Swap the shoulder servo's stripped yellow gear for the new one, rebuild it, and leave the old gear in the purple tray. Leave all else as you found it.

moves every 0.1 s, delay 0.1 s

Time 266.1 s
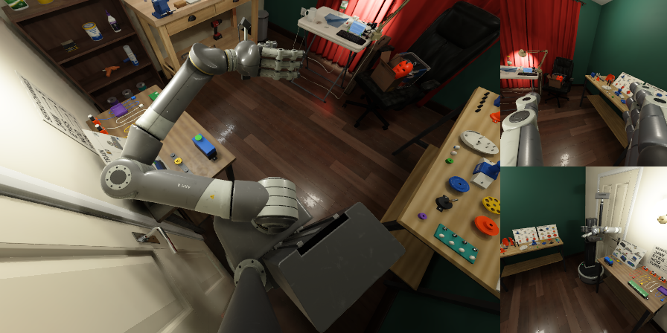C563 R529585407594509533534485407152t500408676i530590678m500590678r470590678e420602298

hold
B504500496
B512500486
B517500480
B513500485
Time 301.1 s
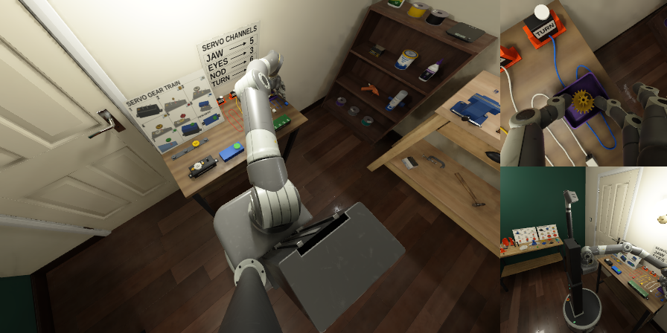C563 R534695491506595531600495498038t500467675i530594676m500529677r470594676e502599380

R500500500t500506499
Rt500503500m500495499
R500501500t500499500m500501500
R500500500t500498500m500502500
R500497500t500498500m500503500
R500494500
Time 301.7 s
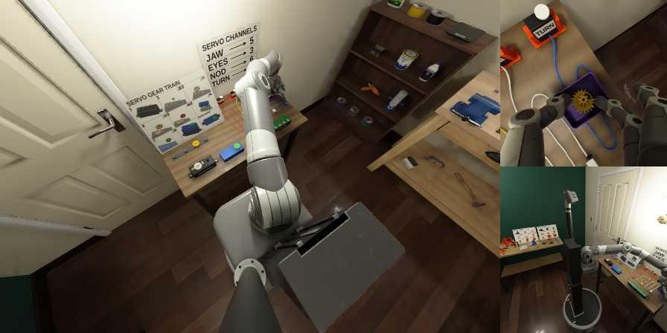C563 R534695491506595531600495498042t500465676i530594676m500531677r470594676e502599380

R500488500t500499500i500504498m500502500r500504498
R500484500i500516492m500502500r500516492
R500486500t500499500i500520489r500520489
R500490500t500499500i500517490m500502500r500517490
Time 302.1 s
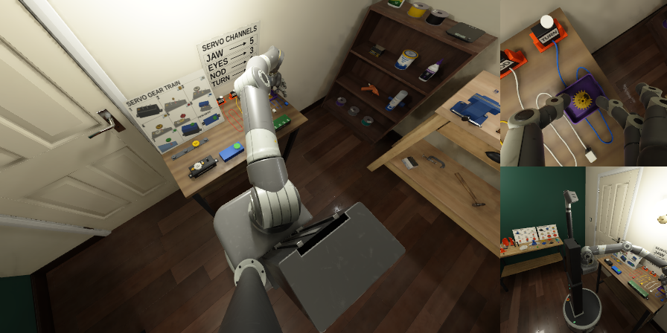C563 R534690491506595531600495498045t500464676i530603672m500533678r470603672e502596379

Ri500516489r500516489
hold
Ri500509493r500509493
hold
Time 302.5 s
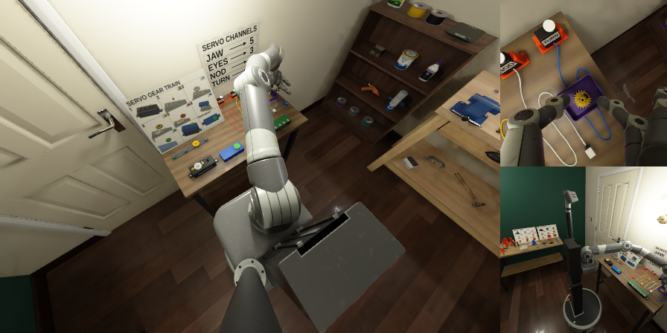C563 R534688491506595531600495498047t500464676i530621660m500534678r470621660e502595379

R499498498t500495500m500505500
R493492492t500487500m500512500
R484485486501501500500t500488500
R472486476502502500500
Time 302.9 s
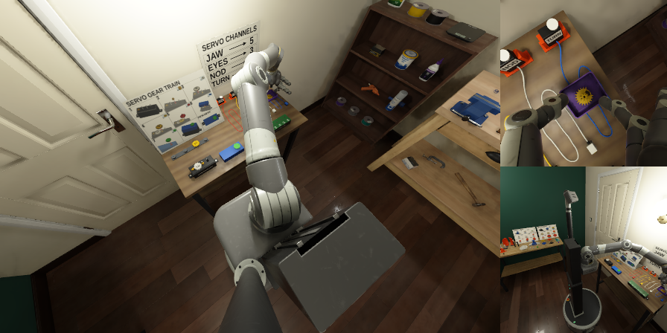C563 R532686488505595531600495498060t500458676i530624657m500541678r470624657e500592378

R463491467502503500500
R459494464501503499500
R461496464501503499500
R461497464501503500500
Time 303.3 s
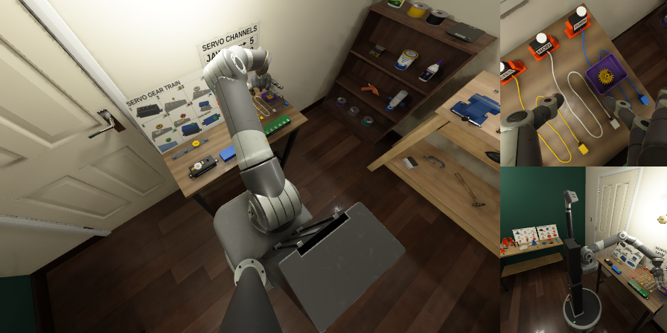C563 R516682475507594534600495494071t500452676i530624657m500546678r470624657e483577369

R460498464501503500500
R459498465501503499500
R459499465501503499500
R460499464501503500500
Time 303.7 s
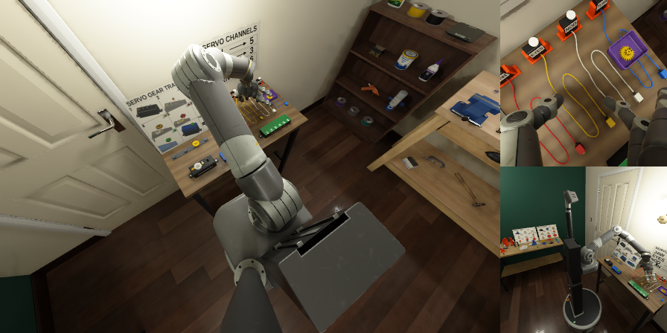C563 R498681459509593536599495489071t500452676i530624657m500546678r470624657e467568355

R460499464501503500500
R460499465501503499500
R460501464501503499500
R460501464502503499500
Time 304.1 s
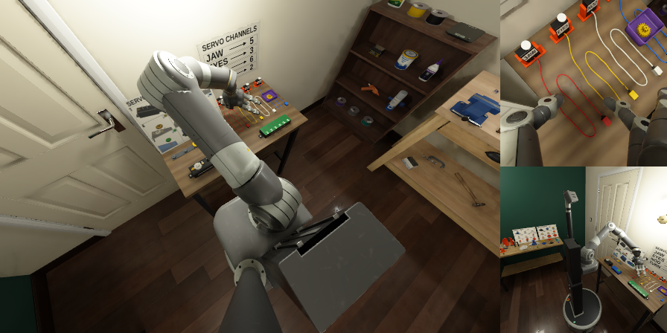C563 R480681443511592538599495484071t500452676i530624657m500546678r470624657e454562339

R460501464502503500500
R460501465501502500500
R460501465501502499500
R461502465502503499500
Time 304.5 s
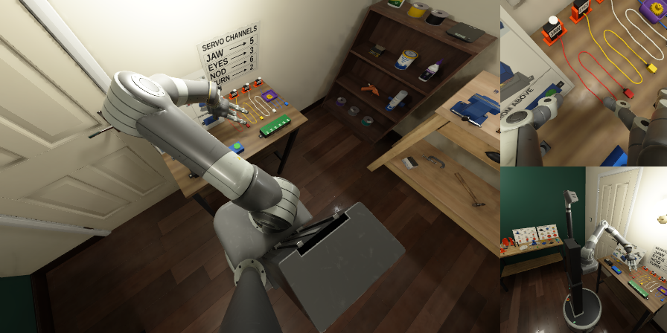C563 R462681427512590541598496480071t500452676i530624657m500546678r470624657e443561321

R460502464502503500500
R460503465501503500500
R461503465501503499500
R460504465502503499500
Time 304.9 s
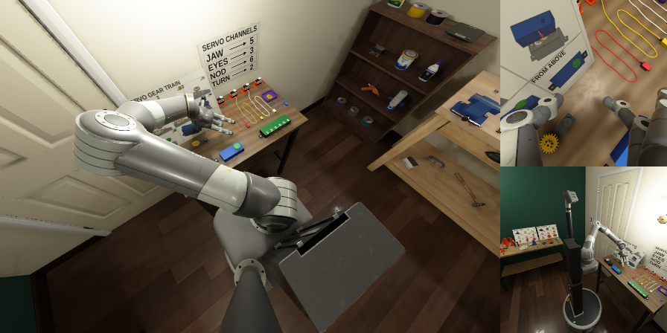C563 R444682411515589543597496475071t500452676i530624657m500546678r470624657e433566301

R460505464502503500500
R461508465502502500500
R465511469501502500500
R478516481
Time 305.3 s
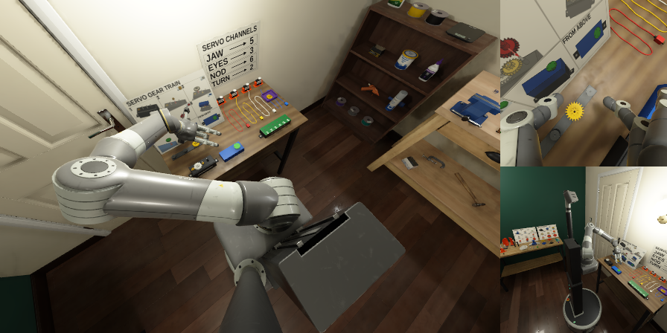C563 R426685396517588545596497471071t500452676i530624657m500546678r470624657e427574281

R492519493500501500500
R499513500500500500500
R500505500
hold
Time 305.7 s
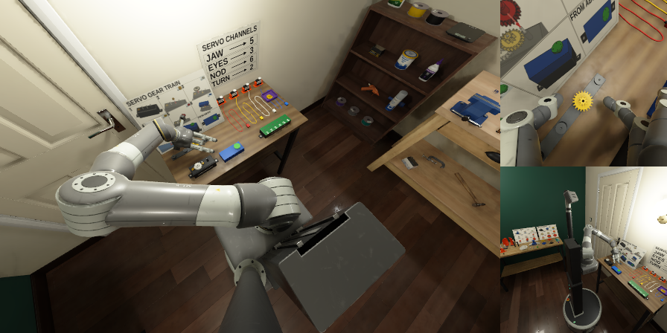C563 R422691392518587545595497469071t500452676i530624657m500546678r470624657e425581277

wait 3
R500500500
hold
hold
R500507500500501500500t500508500m500492500
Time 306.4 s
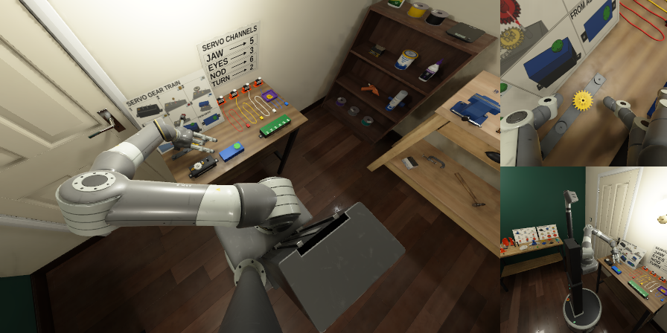C563 R422691392517588545595497470071t500452676i530624657m500546678r470624657e425580277

R500513500t500512500m500488500
R500514501t500512500
R501511500t500512500m500489500
Rt500501500m500499500
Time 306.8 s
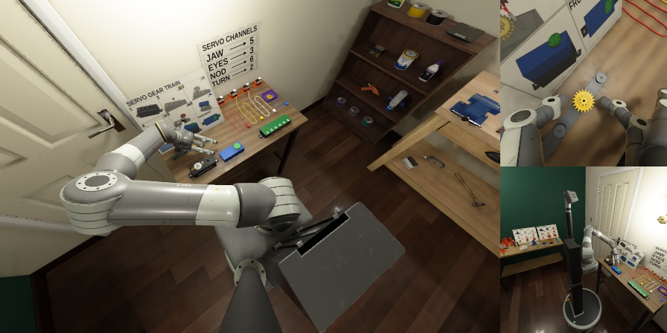C563 R422695392518588545595497469053t500460676i530624657m500537678r470624657e424583278

R501501500t500504499i500498502m500494499r500498502
Rt500505500i500500499m500496500r500500499
Rt500505500
R500497500t500500501m500501501
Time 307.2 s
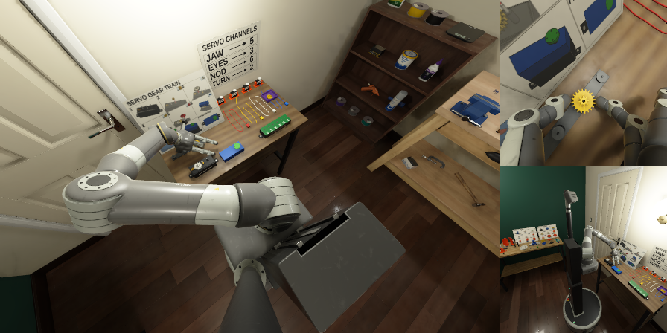C563 R422697392518588545595497469042t500466675i530624658m500531677r470623658e424584279

R500494500t500501499i500502498m500497499r500501500
R500489500t500504499i500501499m500491498r500499502
R500487500t500507498i500497503m500488497r500493505
R500491500i500494505r500493506
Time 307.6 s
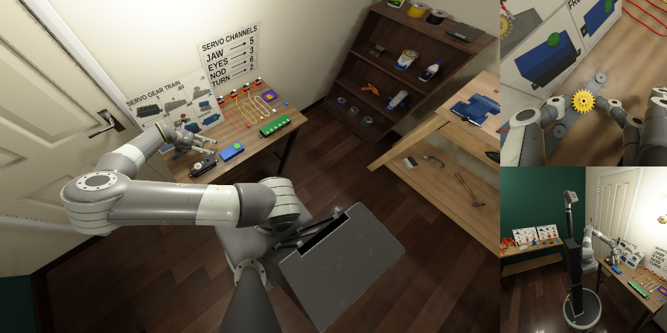C563 R422694392518588545595497469040t500467676i530619662m500530678r470625657e424582278

Rt500508498i500493505m500489497r500492506
Ri500493505r500492506
Ri500495504
R500497500i500494504r500492505
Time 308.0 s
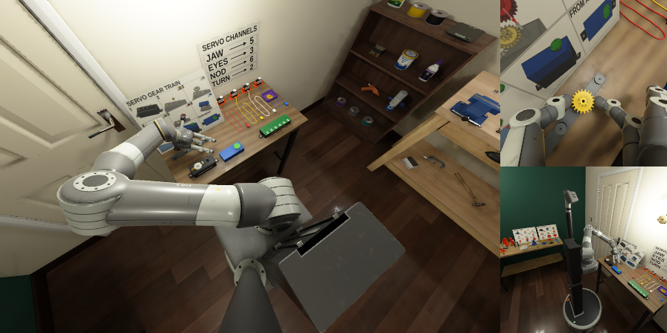C563 R422692392518588545595497469038t500467676i530611668m500529677r470615664e425581277

R500484500i500496503r500492505
R501471499500501500500i500498501r500492505
R503466492500505500500r500492505
R507468485500510499500r500492505
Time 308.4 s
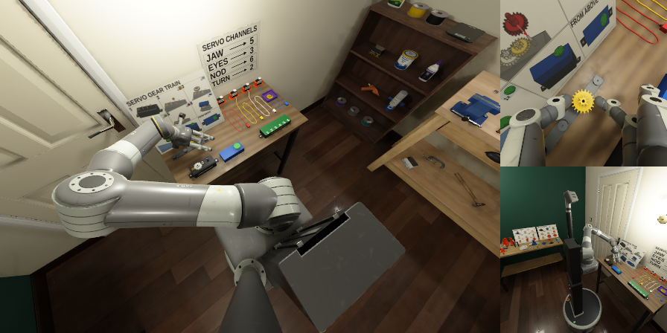C563 R422685392518588545595497468038t500467675i530605672m500529677r470606670e426578276

R510477476500514499500r500492504
R514488468500516499500
R516495465500517499500
R516499464500518499500r500498501
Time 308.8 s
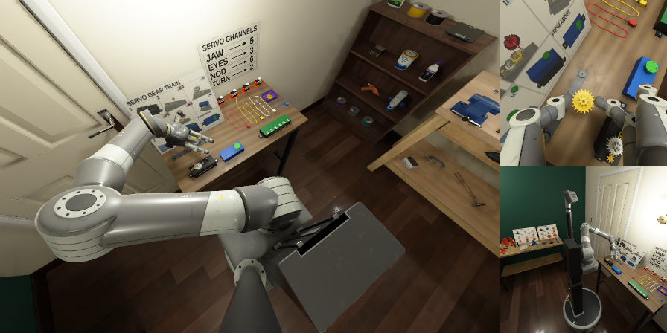C563 R427675382526587541587497451038t500467675i530603674m500529677r470597676e429575265

R516502464500518499500
R516504464500517499500
R516508466499517499500
R514513470499516499500
